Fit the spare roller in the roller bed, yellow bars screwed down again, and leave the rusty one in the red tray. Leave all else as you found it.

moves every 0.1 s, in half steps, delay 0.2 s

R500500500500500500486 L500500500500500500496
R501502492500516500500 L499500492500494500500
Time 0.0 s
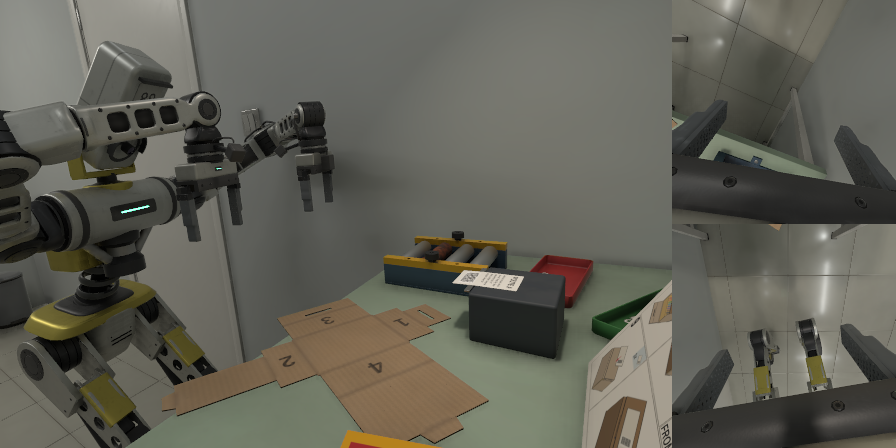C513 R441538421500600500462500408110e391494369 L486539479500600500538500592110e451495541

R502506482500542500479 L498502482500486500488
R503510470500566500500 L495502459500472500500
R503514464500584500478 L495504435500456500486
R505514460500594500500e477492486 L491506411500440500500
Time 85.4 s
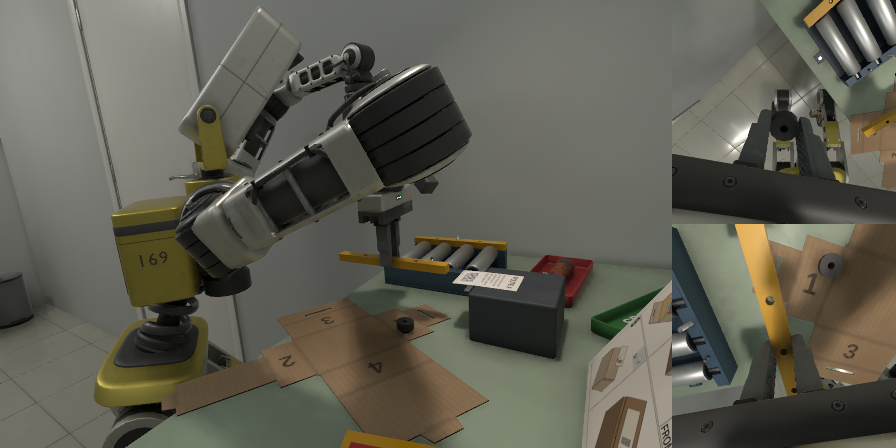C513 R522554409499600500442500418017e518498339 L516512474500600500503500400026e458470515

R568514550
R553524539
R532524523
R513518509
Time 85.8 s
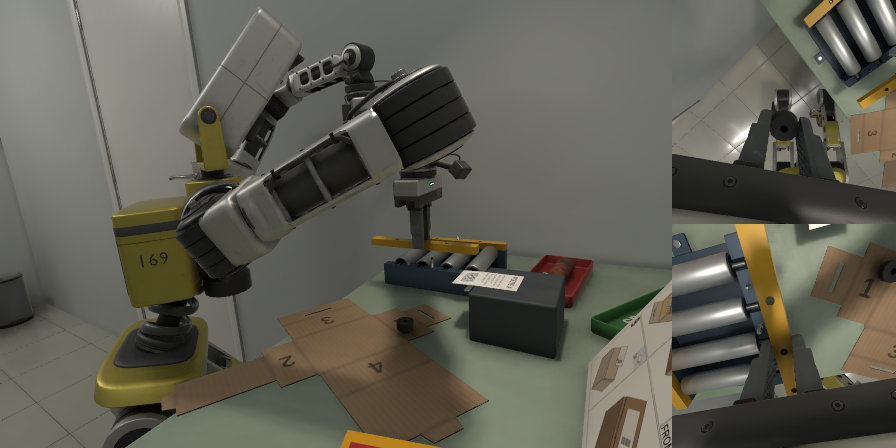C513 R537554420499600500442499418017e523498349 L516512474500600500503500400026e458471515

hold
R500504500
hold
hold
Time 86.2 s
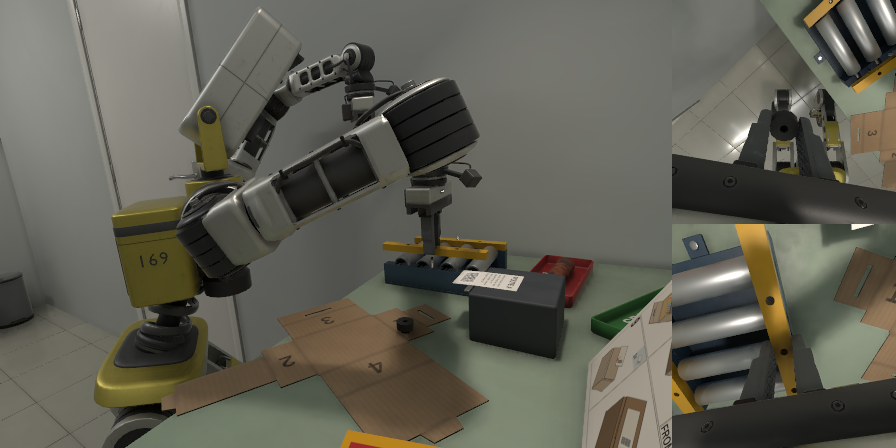C513 R541558423500600500442500418017e525500352 L516512474500600500503500400026e458471515

hold
R500504500
R500508500
R500512500
R500512500
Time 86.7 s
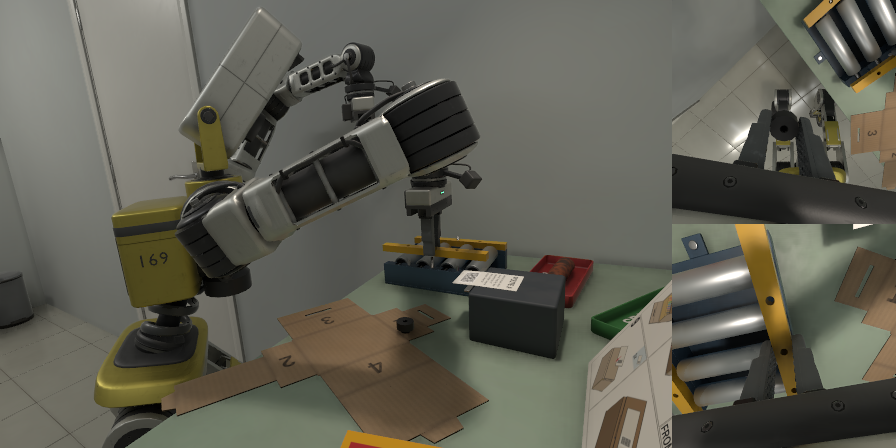C513 R541559423500600500442500418017e525501352 L516512474500600500503500400026e458471515

R500510500
R500510500
R500512500
R500512500
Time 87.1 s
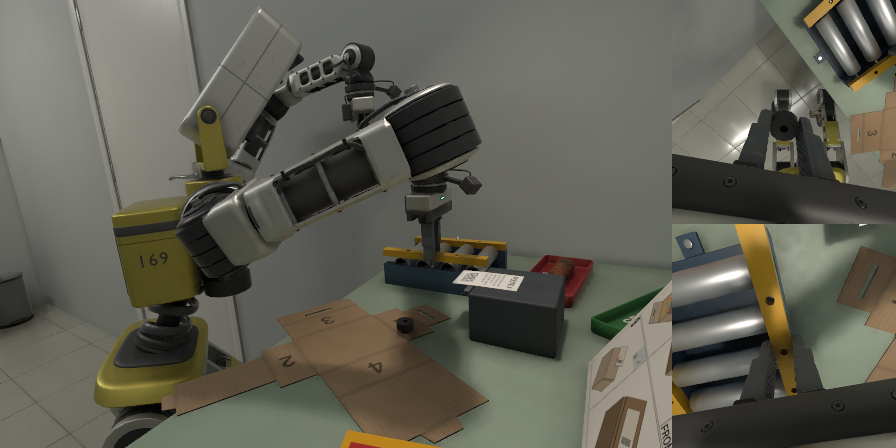C513 R541561423500600500442500418017e525502352 L516512474500600500503500400026e458471515

R500510500
R498510500
R498512500
R500508500
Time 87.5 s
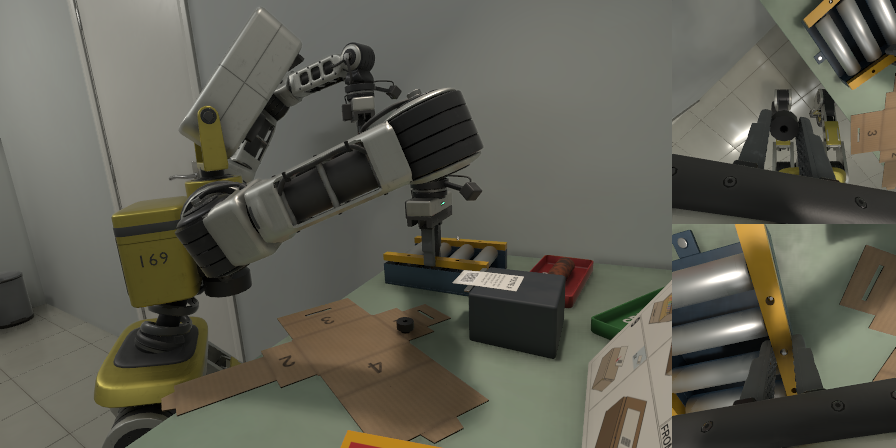C513 R541564423500600500442500418017e526503352 L516512474500600500503500400026e458471515

hold
hold
R500500500500500500512
hold
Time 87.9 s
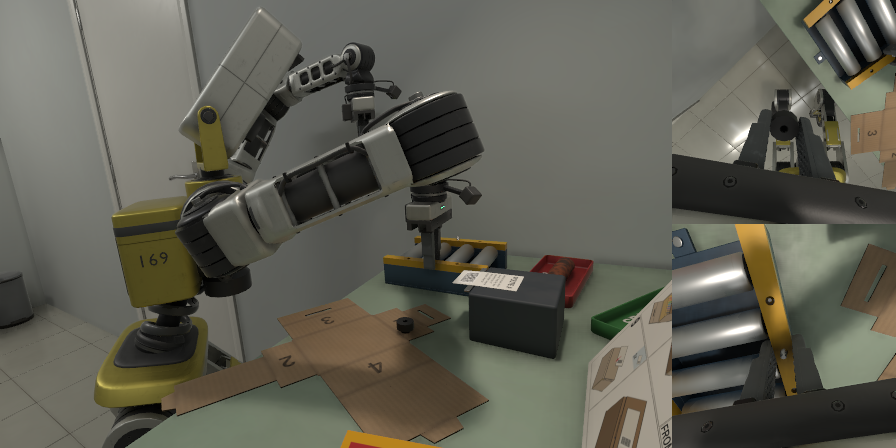C513 R541565423500600500442500418017e526503352 L516512474500600500503500400026e458471515

hold
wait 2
R500490500
R500476500
R498460496500496500500e490478495
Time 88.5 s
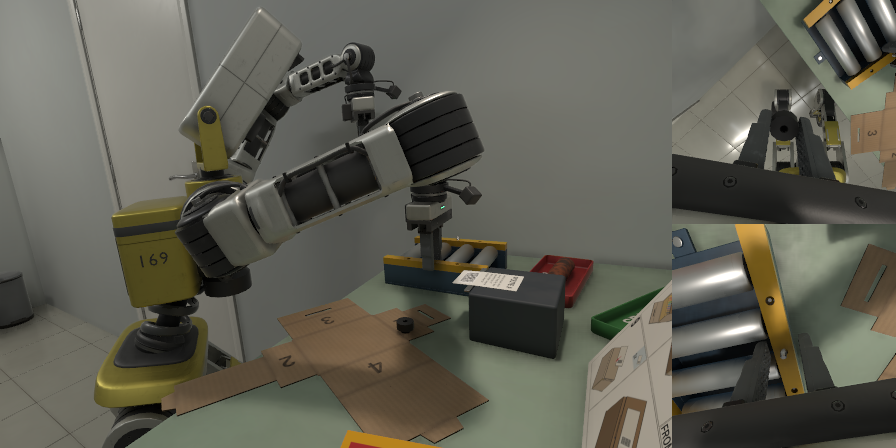C513 R541565423500600500442500418029e526503352 L516512474500600500503500400026e458471515

R491452485500490500503
R479456460500476500500
R465468435500458500503
R455482416500446500500
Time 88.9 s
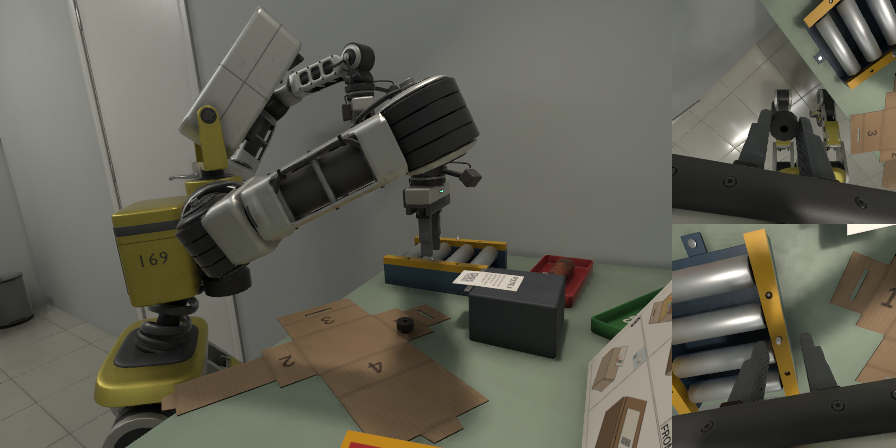C513 R539555419500600500450500414032e523499348 L516512474500600500503500400026e458470515

R450494407498440500503
R448500403498436500500
R450504403498436500500e443532411
R455522414498444500500
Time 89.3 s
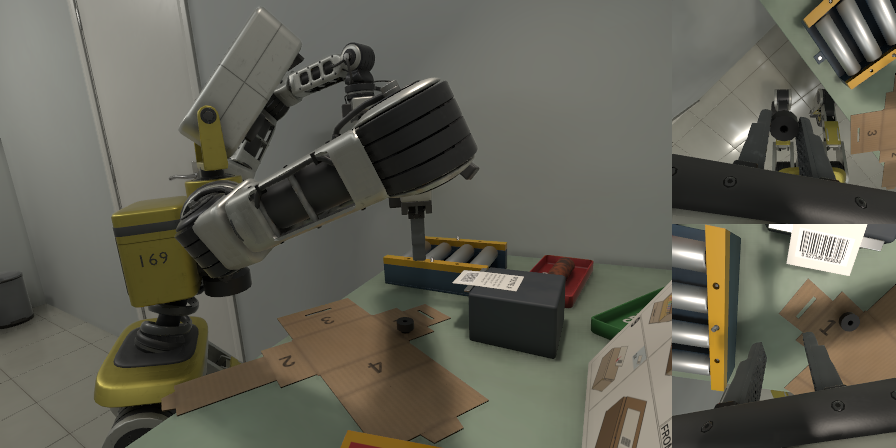C513 R528553400500600500491500400038e515504329 L516512474500600500503500400026e458470515

R462542431498454502500
R476556454498470502500
R488558477500484502500
R495548492
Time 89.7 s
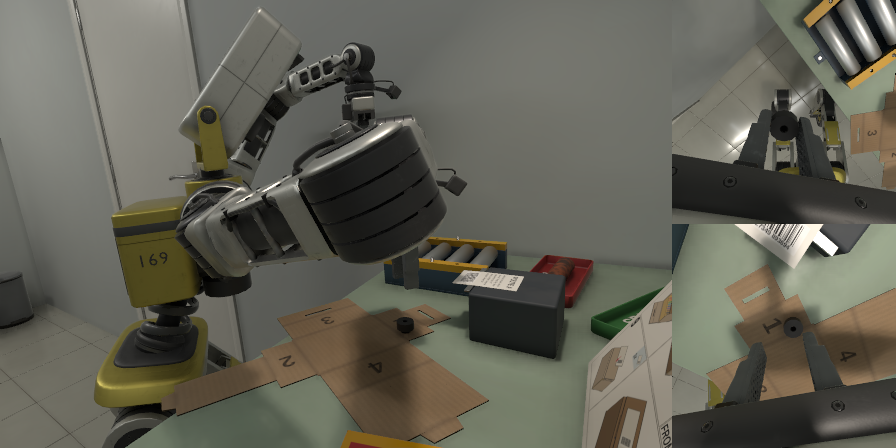C513 R521560385500600500525500403038e504513315 L516512474500600500503500400026e458471515

R498532498
R500516500
hold
hold
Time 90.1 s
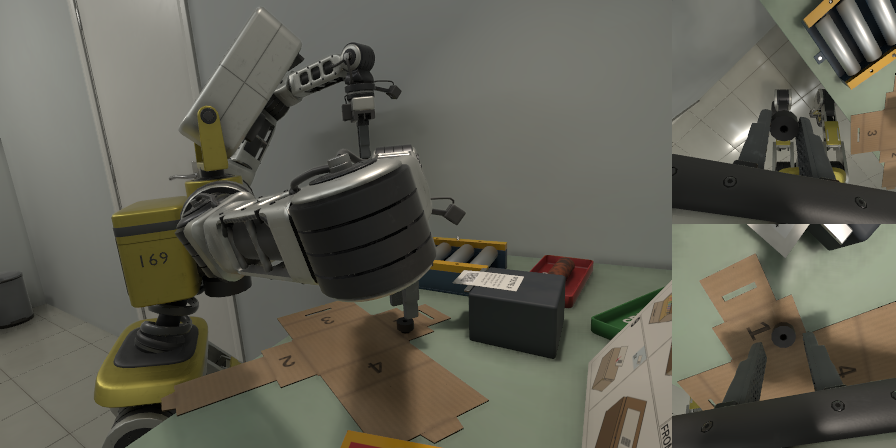C513 R520568384500600500528500404038e503517313 L516512474500600500503500400026e458470515

hold
R502506500
R502514500
R502524500
R500530500
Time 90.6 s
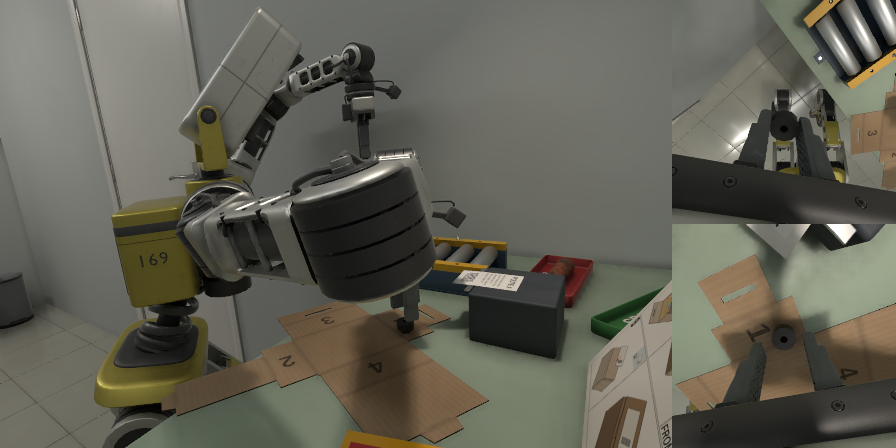C513 R520569384500600500527500404038e503517313 L516512474500600500503500400026e458470515

R500526500
R500516500
R500510500
R500506500
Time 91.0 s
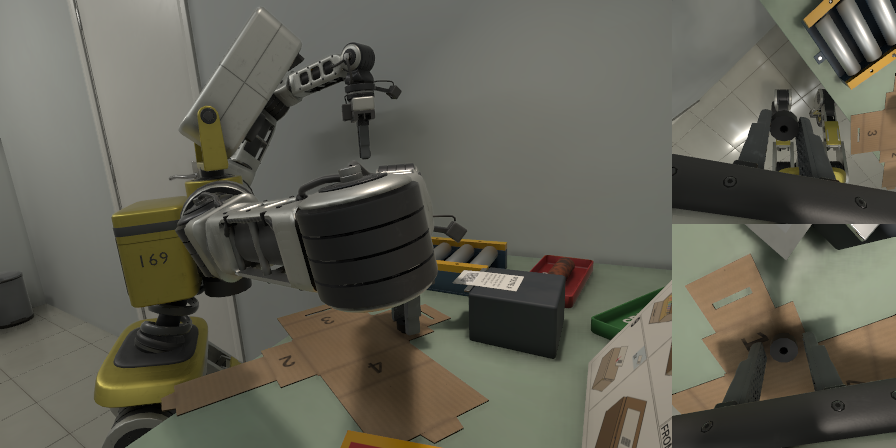C513 R520574384500600500527500404038e504519313 L516512474500600500503500400026e458470515

hold
hold
R500500500500500500484
hold
hold
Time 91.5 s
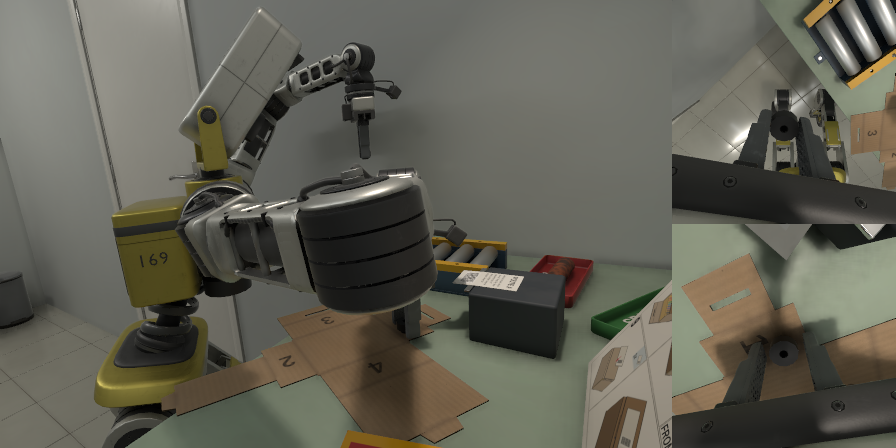C513 R520575384500600500527500404038e504519313 L516512474500600500503500400026e458470515

hold
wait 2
R500488500 L508508497
R500472500 L521518492500498500500
R500450500e498478504 L541534485
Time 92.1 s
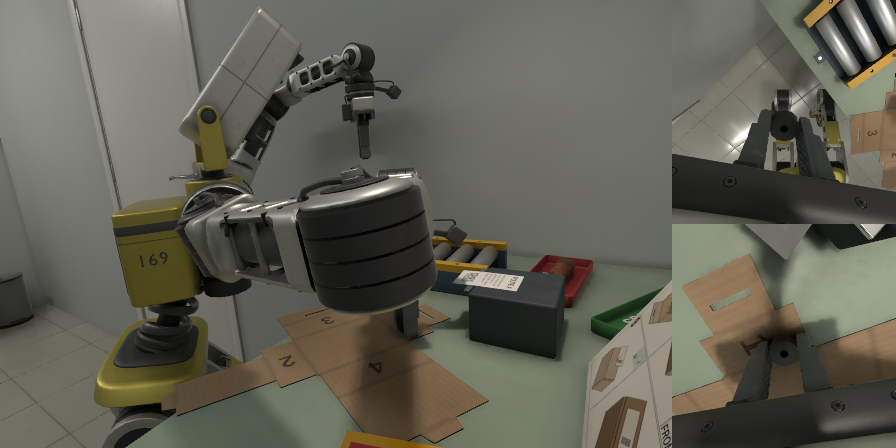C513 R520574384500600500527500404026e504519313 L516513474500600500503500400026e459471515

R502432502e499470506 L558548479500496500500
R509420517e512462519 L571560472500494500500
R517422536 L577566468500494498500
R531444561 L581568471500496498500
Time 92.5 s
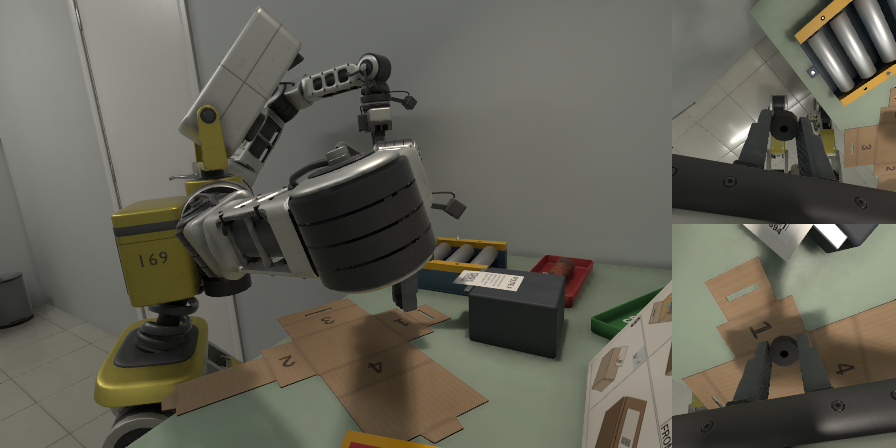C513 R521563384500600500527500404026e503515314 L526521470499600500506500400026e466472512

R543470580 L581568471500496498500
R550490593 L581568471500494498500
R550498595e553472591 L579568469498494498500
R548504592e543478588 L577566470498494500500
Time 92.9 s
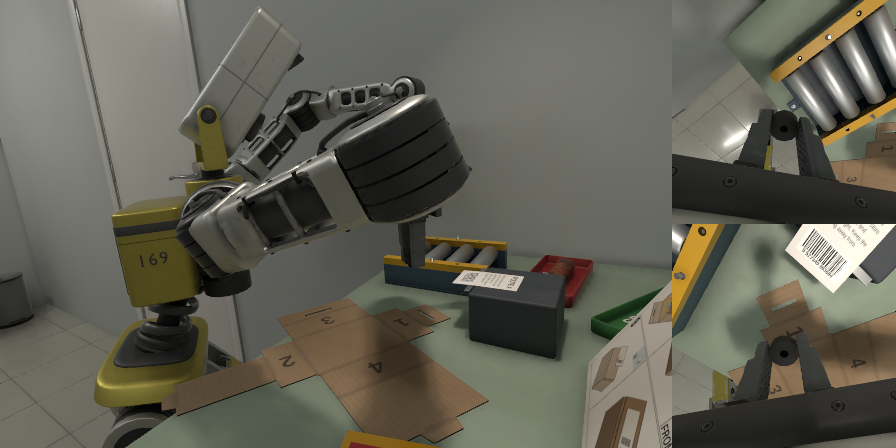C513 R529552401499600500527500404026e516505330 L545537463500600500510500400026e484482500

R545506586 L573566472500496498500
R538516569 L560564477500496498500
R530524551 L546558484
R518524530 L527542490
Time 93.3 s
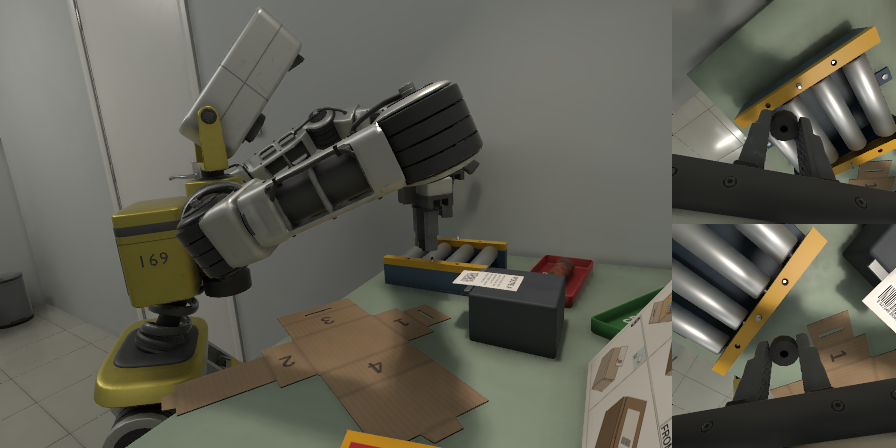C513 R539554419499600500527500404026e524502348 L560551457500600500513500401026e495496488

R507518513 L510526495
L502510500
hold
R500500498
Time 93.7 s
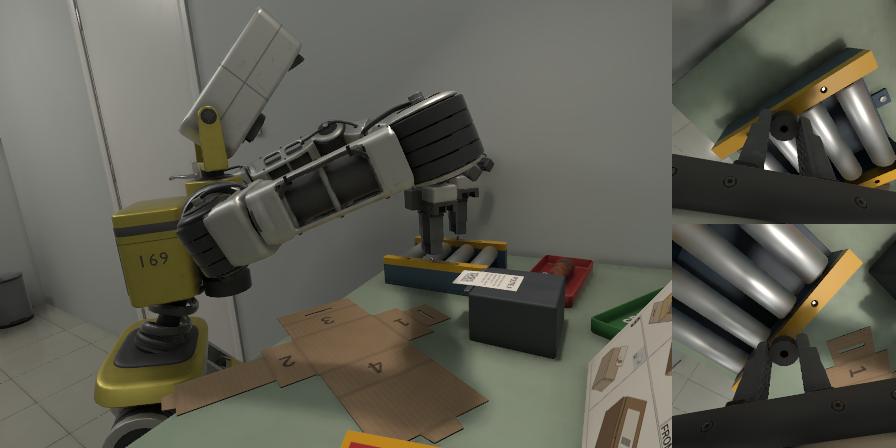C513 R541558423500600500527500404026e526503352 L564558456500600500514500401026e498501485

hold
L500500500
R500506500 L500504500
R500510500 L500510500500498500500
R500512500 L500512500
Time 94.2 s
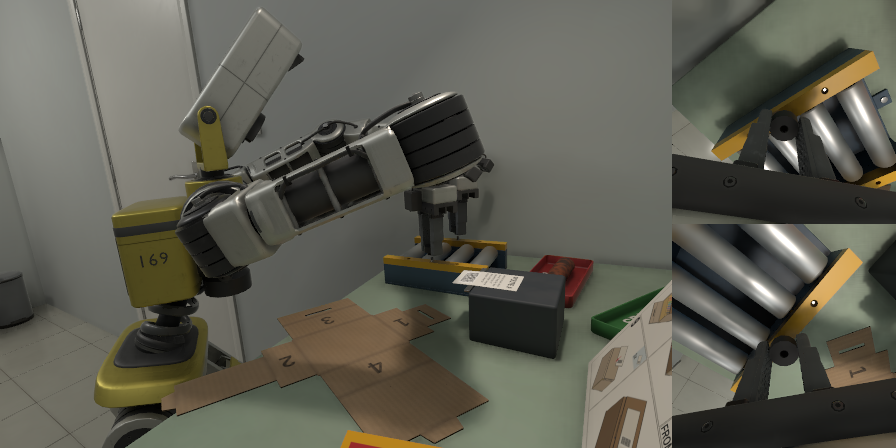C513 R541558423500600500527500404026e526504352 L564558456500600500514500401026e498501485

R500510500 L500512500
R500508500
hold
hold
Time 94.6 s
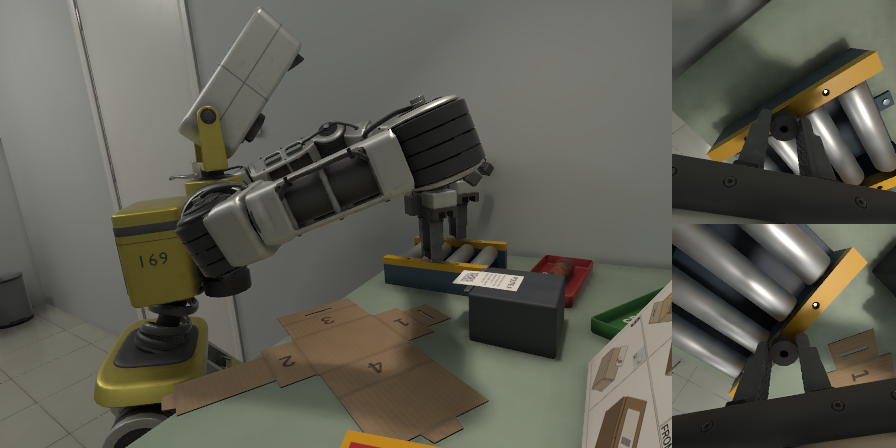C513 R541560423500600500527500404026e526504352 L564560455500600500515500401026e498501485

R500500500500548500500 L502502502502550500500
R500502500500598500500e496484504 L502502502500600500500
R500502500500620500500 L502502502500620500500
R500500500500620500500e492478503 L502502502500620500500
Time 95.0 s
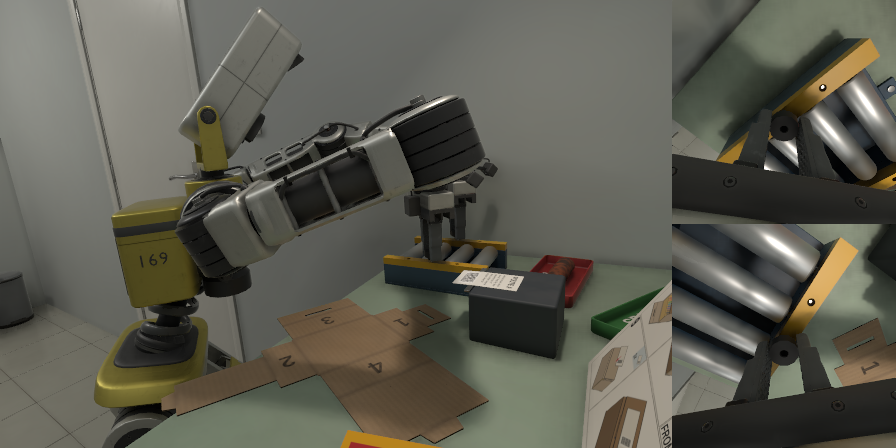C513 R541560423500600500493500400026e526503352 L564560455500600500479500402026e498502486

R500502500500620502500 L502502500500620500500e502506502
R500502500500620500500 L502502500500622500500
R500502500500620500500 L502502500500622500500
R500502500500616500500e492480505 L500502500500616500500
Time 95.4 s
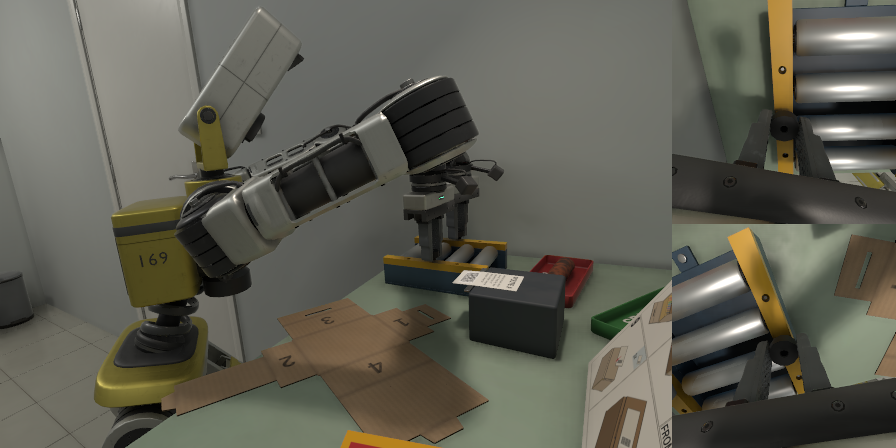C513 R541560423500600500424500435026e525500353 L564560456500600500417500445026e499504487

R500502500500590500500 L500502500500590500500
R500502500500552500510 L500502500500552500510
R500502500500482500507 L500502500500480500507
R500500500500416500500 L500502500500416500500
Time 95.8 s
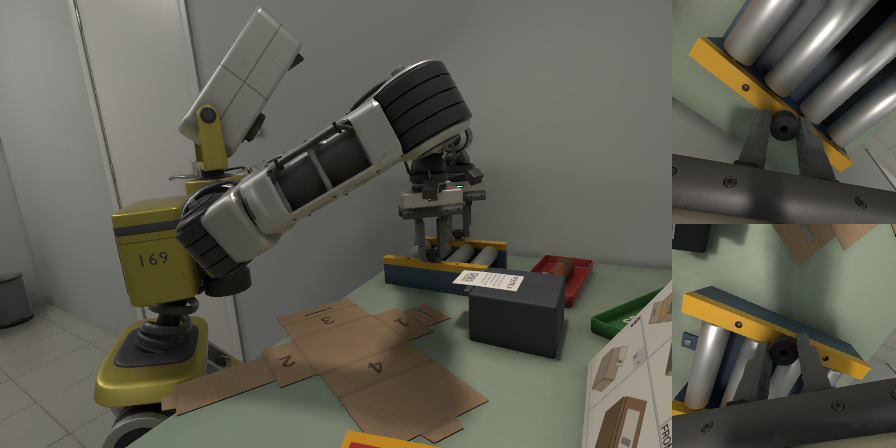C513 R541560423500600500400500502031e523496354 L564560456500600500401500515026e499506488

R500498500500384500500e506518495 L500498498500386500500
R500498500500380500500 L500498500500380500500e495484494
R500500500500380500500 L500500500500380500500
R500500500500380500500 L500500500500380500500
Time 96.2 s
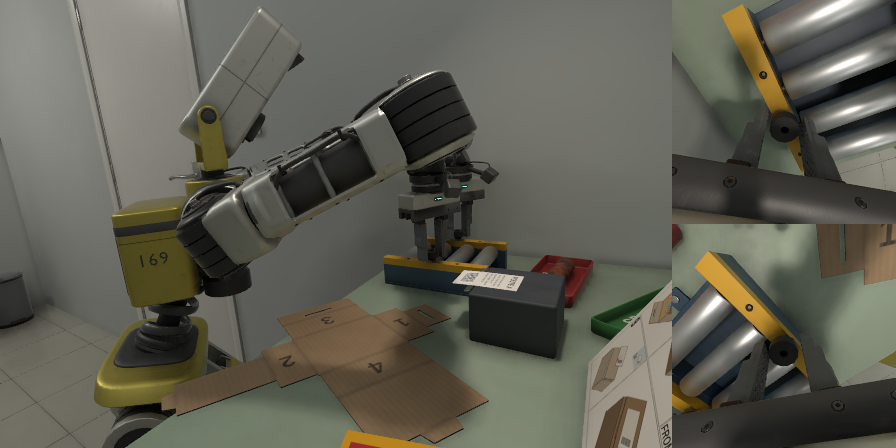C513 R541560423500600500416500445033e524498353 L564561455500600500410500457033e499505487

R500502500500380500500e506518499 L500500498500380500500
R500500500500384500500 L500500500502384500500
R500500498500410500500 L498500500500410500500
R502500500500448500489 L500500500500448500490
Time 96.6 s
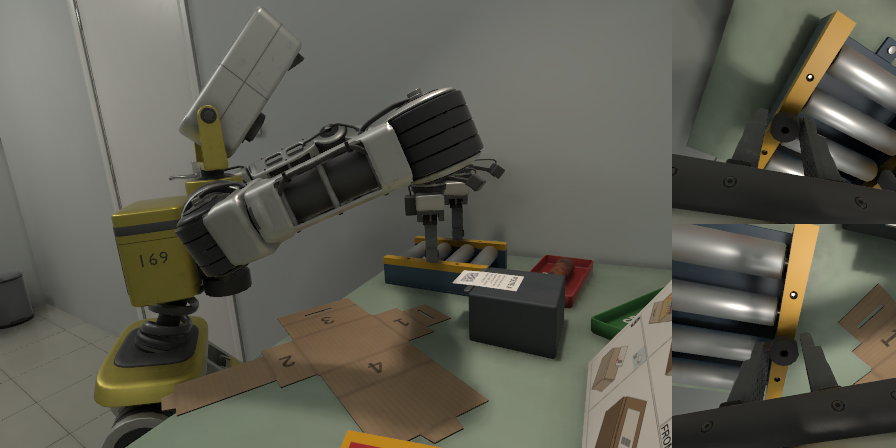C513 R541560423500600500500500400033e526503352 L564561456500600500486500401033e498502485

R500500500498520500500 L500500500500518500500
R500500500500584500500e496484506 L500500502500584500500
R500500500500614500500 L500500502500616500500
R500500500500620500500 L500500502500620500496
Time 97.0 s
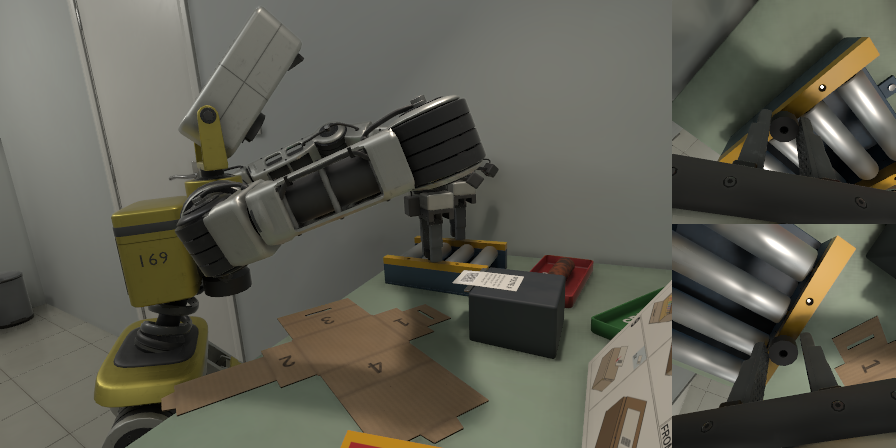C513 R541561423500600500492500400033e526503352 L564560455500600500479500402026e498502486

R500500500500620500500e492478503 L500500500500620500500
R500500500500620500500 L500500500500620500500
R500500500500620500500 L500500500500620500500e498502504
R500500500500616500500 L500500500500616500500
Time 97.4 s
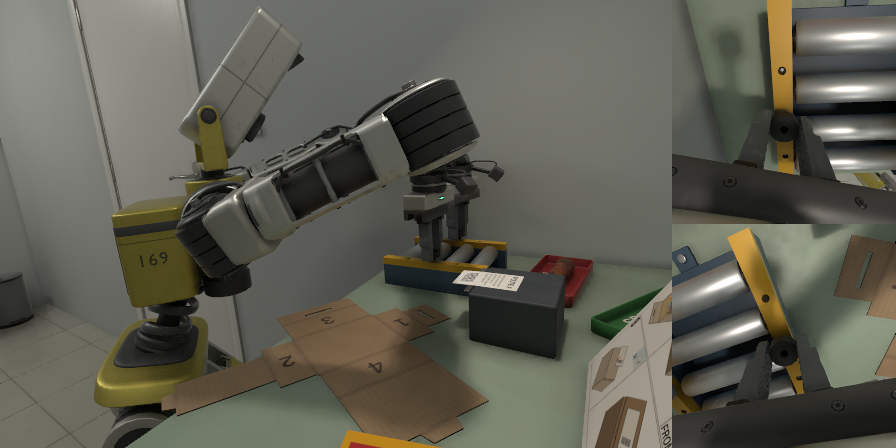C513 R541561423500600500418500443025e524499353 L564561455500600500411500455026e499505487

R500500500500590500500 L500500500500592500500
R500500500500552500510e494486501 L500500500500552500510
R500500500500482500507 L500500500500480500507
R500500500500416500500 L500500500500416500500
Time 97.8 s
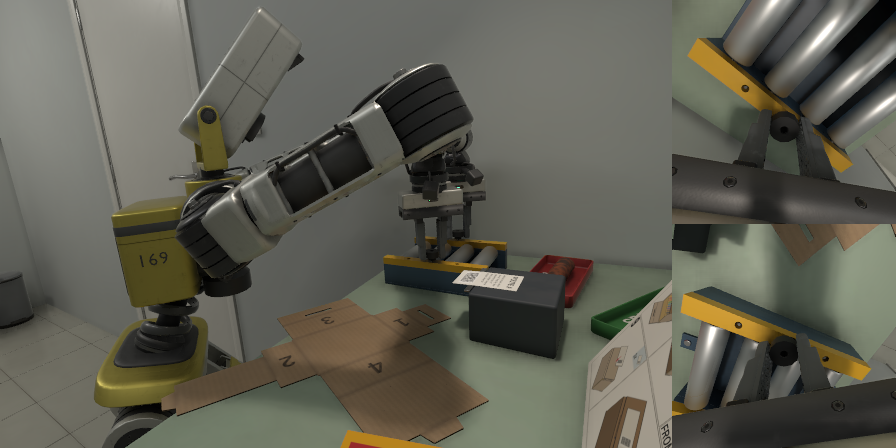C513 R541561423500600500400500505035e523496354 L564561456500600500402500518036e499506487

R500502500500384500500 L500500500500386500500
R500500500500380500500e506518495 L500500500500380500500
R500500500500380500500 L500500500500380500500
R500500500500380500500 L500500498500380500500
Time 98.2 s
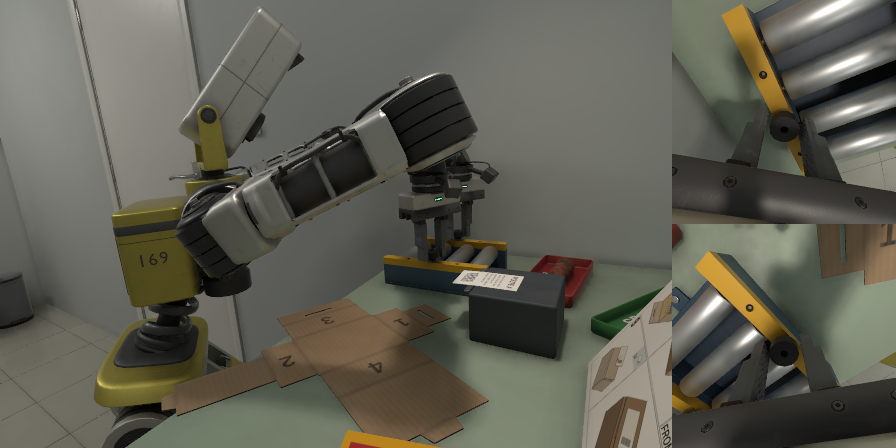C513 R541561423500600500423500437032e525500353 L564561456500600500415500448033e499504487

R500500500500380500500e506518497 L500500500500380500500e495484492
R500500500500384500500 L500500500500384498500
R500500500500410500500 L500498500500408498500
R500500500500448500490 L500500500500448500489
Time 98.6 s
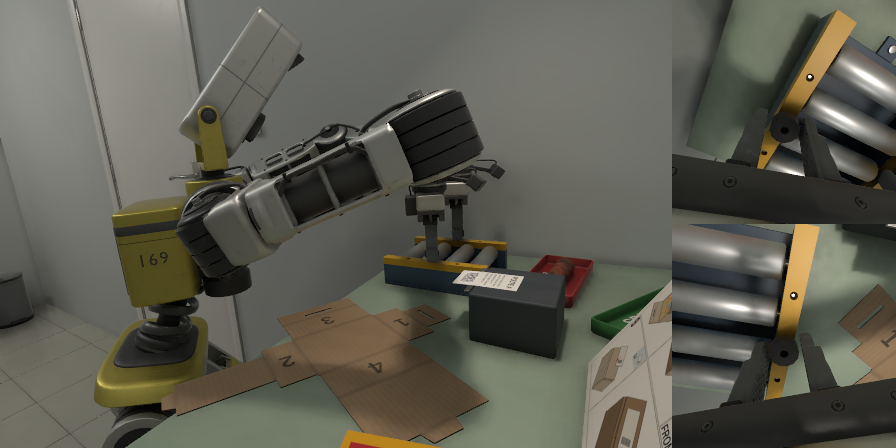C513 R541560423500600500489500401032e526503352 L564561456500600500476500403033e498503486

R500500500500520500500 L500500500500520502500
R500500500500584500500e494480503 L500500502500584500500
R500500500500614500500 L500500502500614500500
R500500500500620500496 L500500502500620500500
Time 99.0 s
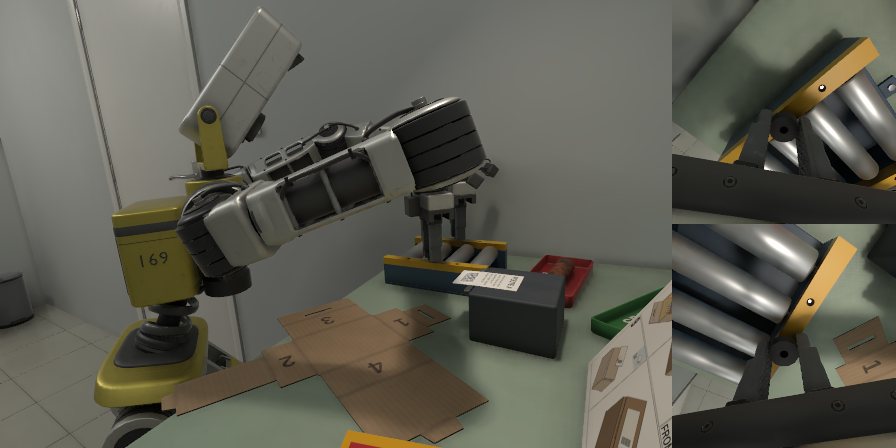C513 R541561423500600500503500400026e526505352 L564560455500600500490500401026e498502485

R500500500500622500500 L500500502500622500500
R500500500500620500500e492478503 L500500502500622500500
R500500500500620500500 L500500502500620500500
R500500500500616500500 L500500502500614500500
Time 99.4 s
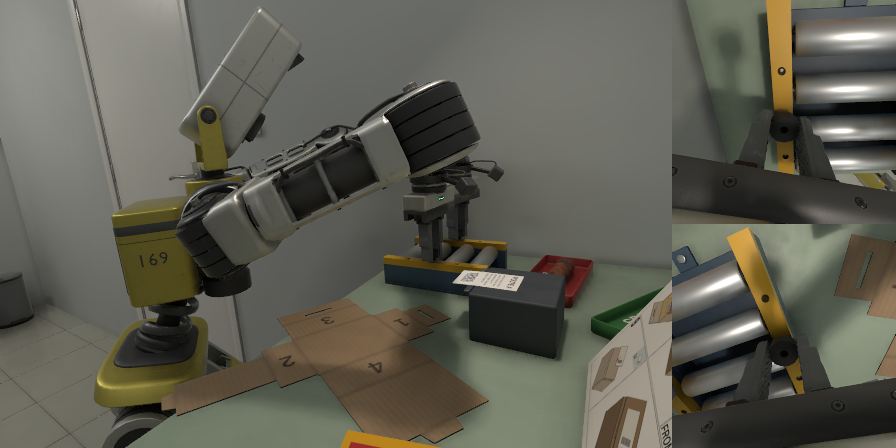C513 R541561423500600500418500443026e524499353 L564561455500600500411500455026e499504487

R500500500500590500500e492482503 L500500502500590500500
R500500500500552500510 L500500502500552500510
R500500500500482500507 L500500502500480500507
R500500500500416500500 L500500500500416500500e497486494
